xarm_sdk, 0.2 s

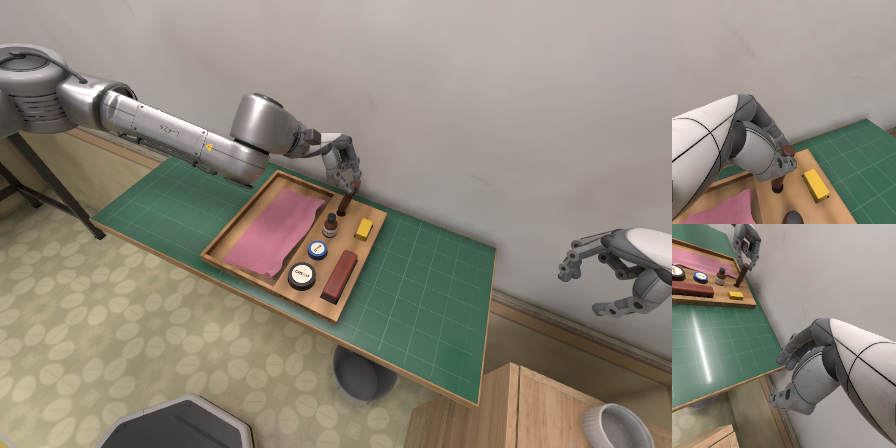R 597 -595 206, 0 0 -100, 76 65 0, 39, tips 14 23 134, 26 78 136, 7 79 135, -11 43 71. L 704 -192 130, -1 -57 -82, -99 9 -5, 5, tips 16 -36 134, 16 -67 136, 7 -49 68, -11 -46 61. Base. Camera 252 -315 574, 59 19 -78, 41 -91 9
right.set_servo_cartesian([597.4, -595.3, 205.8, 179.9, 0.0, 130.5])
right.set_gripper_position(319)
right.move_thumb(14.1, 23.3, 134.1)
right.move_index(25.7, 78.2, 135.6)
right.move_middle(6.6, 78.6, 134.9)
right.move_ring(-10.9, 43.5, 70.9)
left.set_servo_cartesian([704.3, -191.8, 130.3, -176.4, -34.5, -97.3])
left.set_gripper_position(44)
left.move_thumb(16.2, -36.1, 134.2)
left.move_index(16.4, -66.9, 136.1)
left.move_middle(7.3, -48.5, 67.8)
left.move_ring(-10.7, -46.3, 60.6)
base.move(0.0, 0.0, 0.0)

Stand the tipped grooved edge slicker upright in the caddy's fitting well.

right.set_servo_cartesian([597.4, -595.2, 205.8, 179.9, 0.1, 130.5])
right.set_gripper_position(318)
right.move_thumb(14.4, 23.3, 134.1)
right.move_index(25.7, 78.3, 135.6)
right.move_ring(-10.9, 43.5, 71.0)
left.set_servo_cartesian([705.6, -184.0, 129.4, -175.6, -39.8, -93.6])
left.set_gripper_position(0)
left.move_thumb(19.1, -47.4, 131.1)
left.move_index(17.9, -55.3, 132.6)
left.move_middle(7.3, -48.6, 67.8)
left.move_ring(-10.6, -45.7, 61.4)
